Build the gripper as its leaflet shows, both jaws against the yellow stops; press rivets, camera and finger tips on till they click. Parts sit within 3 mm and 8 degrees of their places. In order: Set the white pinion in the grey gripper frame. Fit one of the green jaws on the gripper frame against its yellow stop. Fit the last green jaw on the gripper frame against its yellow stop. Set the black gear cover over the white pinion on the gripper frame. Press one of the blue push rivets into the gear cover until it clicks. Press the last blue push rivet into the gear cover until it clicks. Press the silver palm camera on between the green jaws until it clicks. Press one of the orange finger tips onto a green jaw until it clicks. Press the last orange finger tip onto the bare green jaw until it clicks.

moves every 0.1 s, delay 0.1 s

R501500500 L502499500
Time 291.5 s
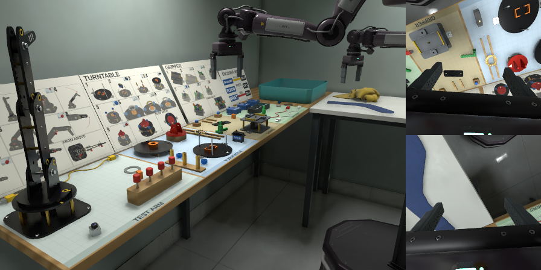C518 R684553653500600500416500446110e741501582 L522535558500600500416500446110e608494535

L501498500
L499496501499502501500
L497493502498506503500
L494489504498509505500
R502499499 L492485506497513507500
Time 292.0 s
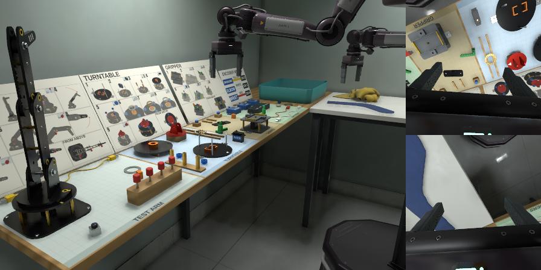C518 R684553653500600500416500446110e741501582 L520533559497600498413497451110e607493534

L490481508495517508500
L489477511493520509500
L488474515491523510500
L489472518490527511500
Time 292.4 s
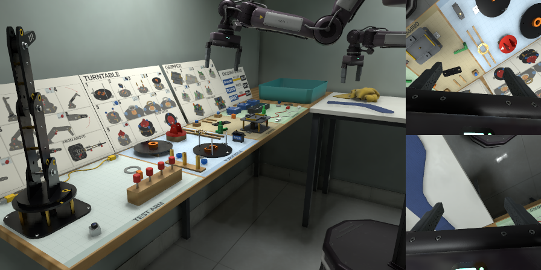C518 R684553652500600500416500446110e741501582 L515524563483598492404482478110e604491532

L491470521488531512500
L494470525486533512500
L498470529484536512500
L504472533481539512500
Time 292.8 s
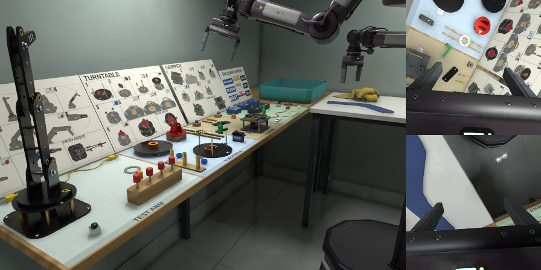C518 R684553653500600500416500446110e741501582 L511511574460591486411466531110e599489527

L510476536478541512500
L516480538476543512500
L523486540475545511500
L530494541475545510500
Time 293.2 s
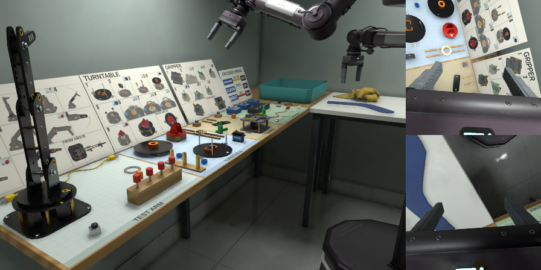C518 R684553653500600500416500446110e741501582 L515501590436576490458476587110e593484521

L537502541477545509500
L545510540479544507500e483482492
L551518537483542504500e481479495
L554522531489537499500e481478497
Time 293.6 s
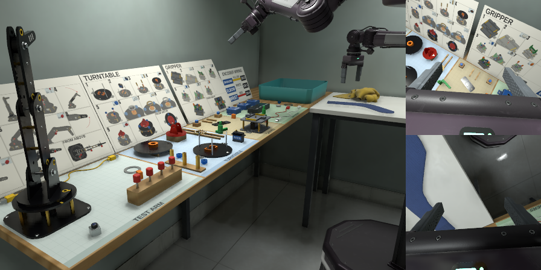C518 R684553652500600500416500446110e741501582 L535506611428568517533512594110e586475517

L556523524493531494500e482478501
R501499500 L553519517498523490500e483476505
L547513512502514487500e483475508
L540506510504506486500e484475512
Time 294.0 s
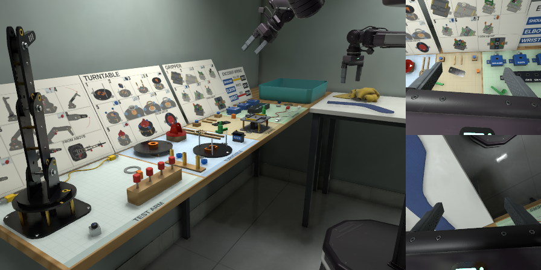C518 R684553653500600500416500446110e741501582 L558515619447576536566510575110e578465517

L532500508505500486500e485474513
L525497505505495485500e485473511
L520497500505492485500e488473509
L515497495503490486500e490474508
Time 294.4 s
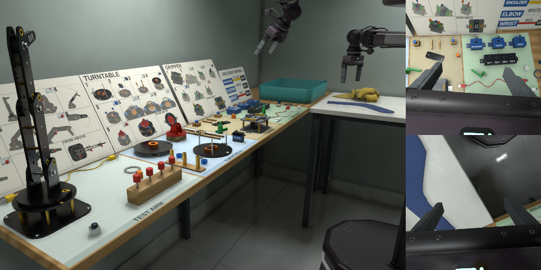C518 R684553653500600500416500446110e741501582 L569515621461583540563493577110e571453521

L511498490501489487500e491474505
L509499485500487487500e493475503
L506500481499486487500e495475501
L504500479498484488500e495477499
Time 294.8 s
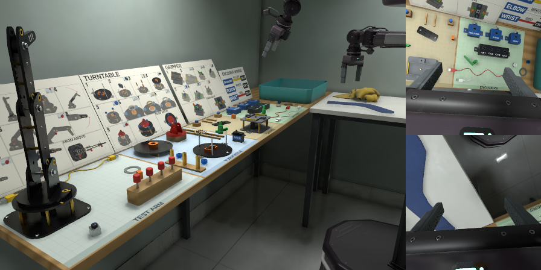C518 R684553653500600500416500446110e741501582 L573515615472590534542479588110e568441521

L503500476497483489500e497478499
L502500474496483489500e498479497
L501500474496482490500e499481497
L501500473495481491500e499484497
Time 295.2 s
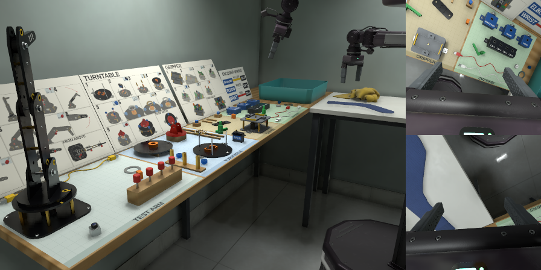C518 R684553653500600500416500446110e741501582 L574515605479595525517479596110e567432519

L502499474495481491500e499486496
L502499475496482492500e500487494
L503499476496483493500e500489495
L503498477496483493500e501490495
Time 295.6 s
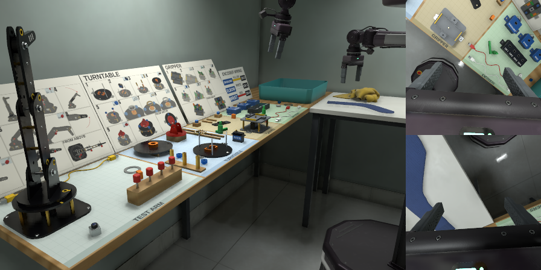C518 R684553653500600500416500446110e741501582 L574516594487598513486485598110e567426516

L504498479496484493500e501491495
L504498481496486494500e501491495
L504498483496487495500e501494497
L504498486497488496500e501496496
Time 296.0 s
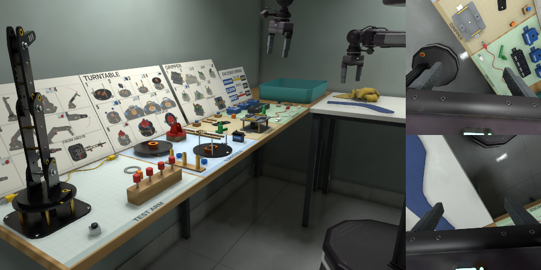C518 R684553653500600500416500446110e741501582 L575515585494600505462493592110e568422512

L505499488497490497500e500496498
L505498490498492497500e501496500
L504499492498494498500e500497498
L503498494499496499500e500498500
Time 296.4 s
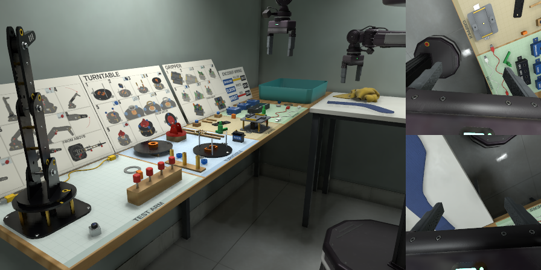C518 R684553653500600500416500446110e741501582 L576515580499600501448499586110e569421510

L502499497499498499500
L501499499
hold
hold
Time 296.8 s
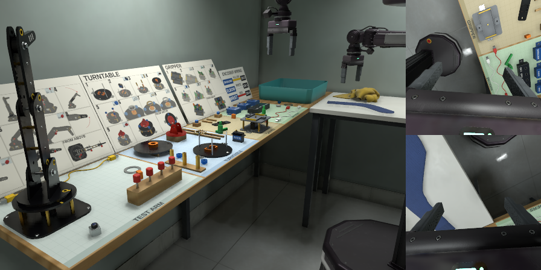C518 R684553653500600500416500446110e741501582 L576515579500600500446500584110e569421510

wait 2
L502499499
L503499499
L503498499
hold
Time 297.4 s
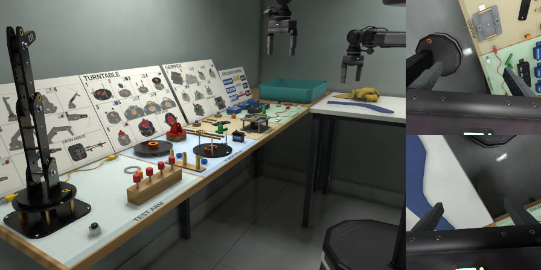C518 R684553653500600500416500446110e741501582 L577514579500600500446500584110e569421510

hold
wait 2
R500498503501499500500
R497496508504498501500
R494493513506496501500
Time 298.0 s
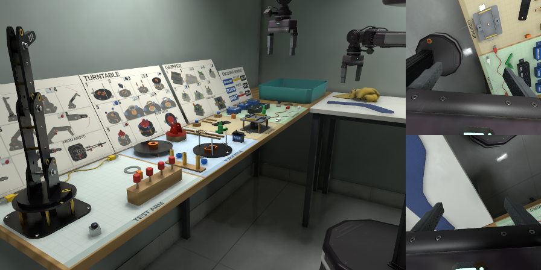C518 R684553654500600501416501445110e742501583 L577514579500600500446500584110e569421510

R491489518508494501500
R488485523511492501500
R484481527513490502500
R482478529515488502500
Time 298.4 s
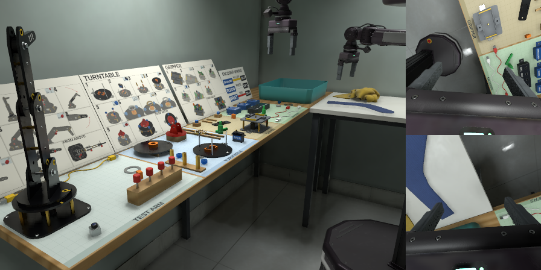C518 R677546664497598518424510436110e744501592 L577514579500600500446500584110e569421510

R479475529517487502500
R477473529517485502500
R476472528518483502500e510493537
R476471524518482502500e513489541
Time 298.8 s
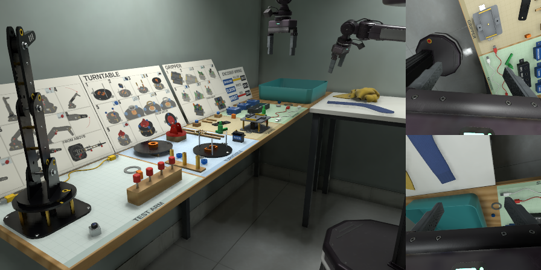C518 R668536676489591539437524426110e749498607 L577514579500600500446500584110e569421510

R479472521517481501500e514484541
R481474517515479500500e514479540
R486478513514478498500e516475540
R492483510512478496500e517470539
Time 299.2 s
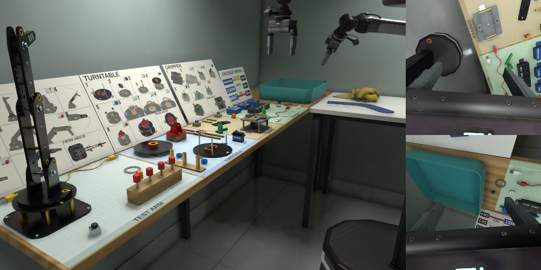C518 R657523685473578556465547419110e757489625 L577514579500600500446500584110e569421510

R500488508510477493500e518465538
R509492507508477491500e519460536
R517496507506478488500e518458532
R524497507504480486500e515457527
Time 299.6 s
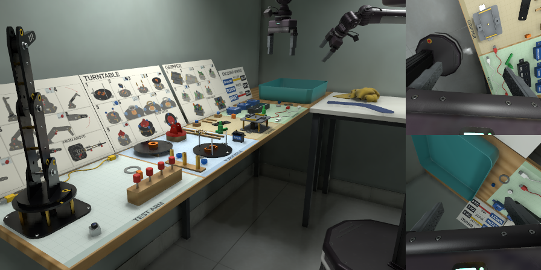C518 R660520689464575555502560420110e765471641 L577514579500600500446500584110e569421510

R529497508503482485500e514458522
R534497509502484485500e513460517
R538496509500486485500e512462512
R541495509499488485500e512465508
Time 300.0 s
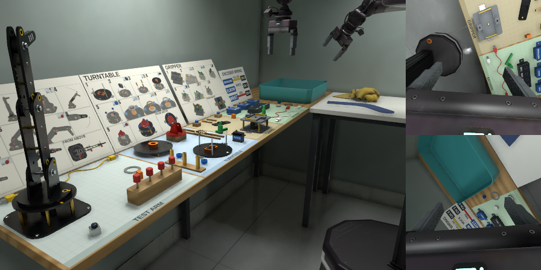C518 R672519693468580550532559426110e773452648 L577514579500600500446500584110e569421510

R546495509498490485500e512467504
R550495507497493485500e512470501
R553494505496495487500e514473496
R555495501494497488500e515477493
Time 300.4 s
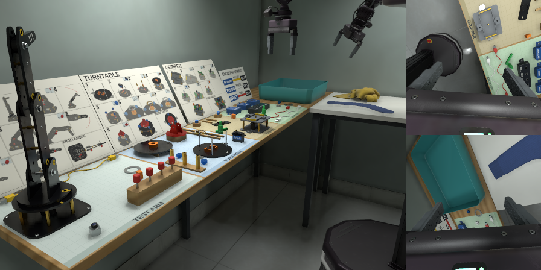C518 R693517697480588544554547430110e780438648 L577514579500600500446500584110e569421510

R555495497493499489500e513478492
R552495494492501491500e515483490
R549495491491502493500e514486489
R545496487490502494500e513489489
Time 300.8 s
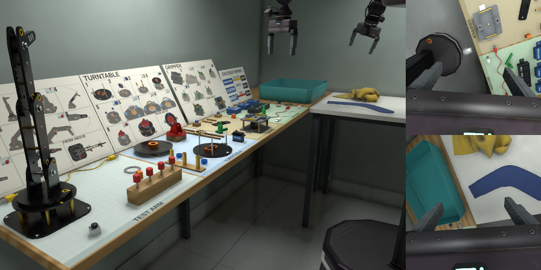C518 R717515695494594533561530426110e788430642 L577514579500600500446500584110e569421510

R540497485491502495500e512494489
R536498482491503496500e511496489
R531499481491504498500e510497489
R525499481491503499500
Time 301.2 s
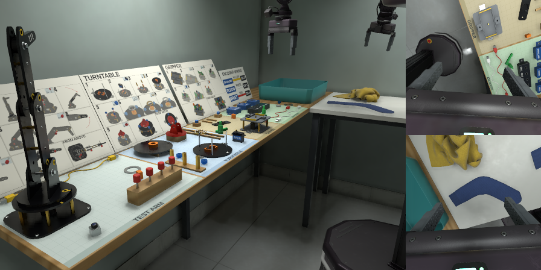C518 R734514689501598519559515421110e794427636 L577514579500600500446500584110e569421510

R521500481491502500500
R517500482492503501500
R513500483494503501500
R509500485495502501500
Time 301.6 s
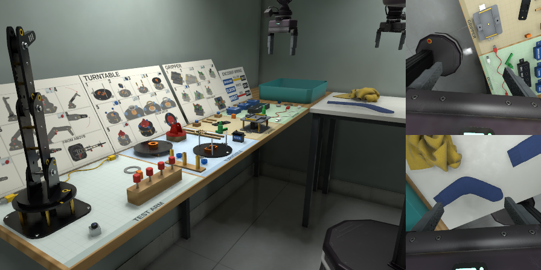C518 R744514680501600506555504417110e798427631 L577514579500600500446500584110e569421510

R507500488495501501500e502504497
R505500491e500503499 Le499499503
R503500494498501500500e499502500
R501499497e498501502
